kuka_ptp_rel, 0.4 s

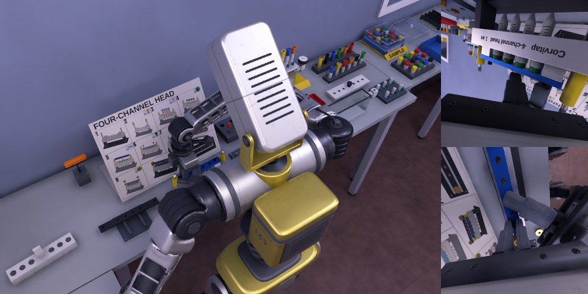R joints 87 2 -103 95 -94 77 2, 346 69 130, 0 0 -100, -100 -3 0, 8. L joints -10 36 -51 127 130 26 -115, 340 23 131, 81 -57 -17, 57 82 0, 0. Torso joints 474. Base. Camera -383 428 1216, 54 -37 -76, -53 -84 3

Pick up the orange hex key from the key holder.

R: PTP_REL {A1 -0.10, A2 0.01, A3 0.06, A4 -0.15, A5 0.14, A6 -0.04, A7 -0.20}
R: GRIP(22.2)
